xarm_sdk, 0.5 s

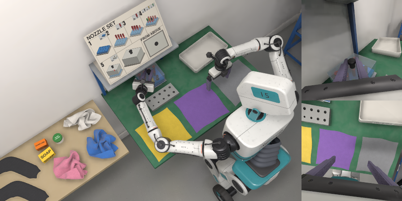R 371 -24 175, 0 0 -100, 0 -100 0, 128. L 726 226 109, 64 -70 -32, -74 -67 0, 29. Base. Camera -244 720 1763, 42 -20 -88, -58 -81 -9
right.set_servo_cartesian([370.7, -24.0, 174.6, -179.9, 0.0, 0.0])
right.set_gripper_position(850)
left.set_servo_cartesian([725.5, 225.8, 109.1, -179.7, -71.4, -48.2])
left.set_gripper_position(191)
base.move(0.0, 0.0, 0.0)

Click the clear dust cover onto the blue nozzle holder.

right.set_servo_cartesian([371.4, -23.8, 174.7, -179.9, 0.0, 0.0])
left.set_servo_cartesian([725.1, 225.6, 113.1, -179.7, -69.8, -48.4])
left.set_gripper_position(2)
